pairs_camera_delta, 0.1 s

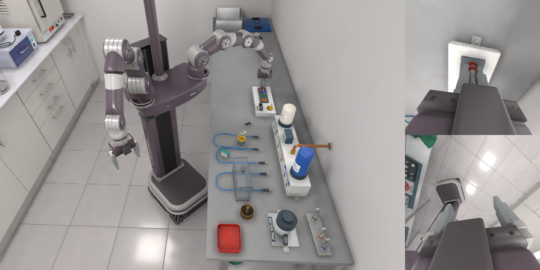R -332 109 1188, 1 70 71, -76 47 -45, 94. L 431 -355 1931, 1 71 71, 100 2 -4, 19. Base. Camera 1197, -1 -71 -71

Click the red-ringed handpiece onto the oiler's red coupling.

R: position x=+0 y=-1 z=+0 rotation rx=+0.0 ry=-0.1 rz=+0.1 | L: position x=-1 y=+10 z=+8 rotation rx=-0.1 ry=-0.2 rz=+0.2 grip=-18 | base forward=+0 left=+0 turn_left=+0.0
